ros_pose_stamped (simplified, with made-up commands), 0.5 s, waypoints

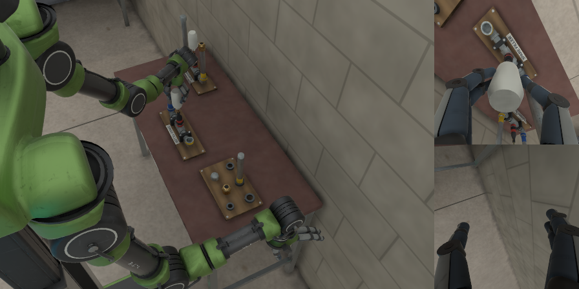R 581 -236 1008, 55 -11 -83, 82 -13 56, 126, tips 0 -75 146, 12 74 147, -12 74 147. L 497 577 970, 3 -3 -100, -74 67 -5, 37, tips 0 29 145, 12 -25 146, -12 -25 146. Base. Camera 154 -594 2129, 26 58 -78, 90 -43 -1
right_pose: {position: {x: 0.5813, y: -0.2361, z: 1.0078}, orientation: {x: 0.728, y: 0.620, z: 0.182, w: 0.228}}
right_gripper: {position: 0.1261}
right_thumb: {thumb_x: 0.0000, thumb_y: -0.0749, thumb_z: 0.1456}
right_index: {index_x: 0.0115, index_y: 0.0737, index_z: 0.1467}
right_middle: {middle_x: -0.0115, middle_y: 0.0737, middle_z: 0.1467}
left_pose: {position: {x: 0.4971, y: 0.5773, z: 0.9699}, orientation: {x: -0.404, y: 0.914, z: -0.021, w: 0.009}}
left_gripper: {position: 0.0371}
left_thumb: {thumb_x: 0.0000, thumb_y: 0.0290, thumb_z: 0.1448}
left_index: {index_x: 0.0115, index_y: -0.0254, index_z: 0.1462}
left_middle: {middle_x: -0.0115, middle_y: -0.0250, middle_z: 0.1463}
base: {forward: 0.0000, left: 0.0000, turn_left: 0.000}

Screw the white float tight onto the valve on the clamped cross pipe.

right_pose: {position: {x: 0.5815, y: -0.2356, z: 1.0078}, orientation: {x: 0.728, y: 0.621, z: 0.182, w: 0.228}}
right_index: {index_x: 0.0115, index_y: 0.0736, index_z: 0.1468}
right_middle: {middle_x: -0.0115, middle_y: 0.0736, middle_z: 0.1468}
left_pose: {position: {x: 0.4964, y: 0.5780, z: 0.9688}, orientation: {x: 0.226, y: 0.974, z: -0.015, w: -0.001}}
left_gripper: {position: 0.0226}
left_thumb: {thumb_x: 0.0000, thumb_y: 0.0170, thumb_z: 0.1426}
left_index: {index_x: 0.0115, index_y: -0.0186, index_z: 0.1450}
left_middle: {middle_x: -0.0115, middle_y: -0.0185, middle_z: 0.1451}
base: {forward: 0.0002, left: -0.0001, turn_left: 0.000}
